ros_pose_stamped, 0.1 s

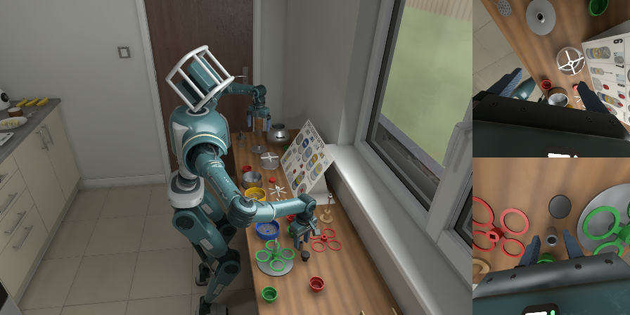R 417 -393 40, -1 0 -100, -87 -50 1, 45. L 349 303 233, 0 1 -100, 77 -64 -1, 110. Base. Camera 80 -1322 1057, 7 85 -53, 99 -10 -3
right_pose: {position: {x: 0.4172, y: -0.3925, z: 0.0399}, orientation: {x: 0.865, y: -0.501, z: -0.004, w: 0.002}}
right_gripper: {position: 0.0447}
left_pose: {position: {x: 0.3491, y: 0.3028, z: 0.2332}, orientation: {x: -0.905, y: -0.426, z: -0.001, w: 0.004}}
left_gripper: {position: 0.1100}
base: {forward: 0.0000, left: 0.0000, turn_left: 0.000}

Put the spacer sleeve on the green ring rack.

right_pose: {position: {x: 0.4162, y: -0.3923, z: 0.0298}, orientation: {x: 0.865, y: -0.501, z: -0.003, w: 0.002}}
left_pose: {position: {x: 0.3493, y: 0.3028, z: 0.2332}, orientation: {x: -0.905, y: -0.426, z: -0.001, w: 0.004}}
base: {forward: 0.0000, left: -0.0001, turn_left: 0.000}
